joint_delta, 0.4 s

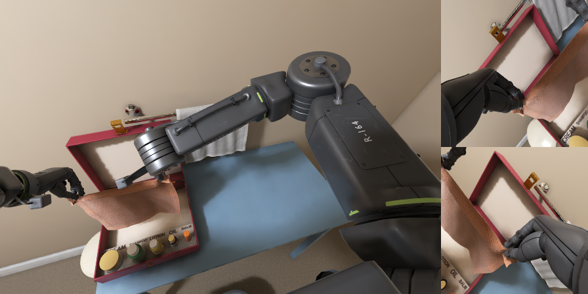R joints 103 16 -105 115 58 -73 93, 453 57 316, 0 0 -100, 96 27 0, 0, tips 13 29 106, 22 40 105, 3 40 105, -8 36 47, -18 35 43. L joints 116 78 -121 131 64 -55 48, 451 263 316, 0 0 -100, -97 24 0, 0, tips 12 -34 105, 22 -44 106, 3 -44 105, -9 -36 47, -18 -35 42. Torso joints 768. Base. Camera 131 -22 719, 67 -20 -72, -28 -96 0

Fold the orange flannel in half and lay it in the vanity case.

R500500501500501500499500t503527489i494489495m501491494r500500500l500500500 L500500500500501499500500t503475489i495513494m501510495r500500500l500500500 B500500500
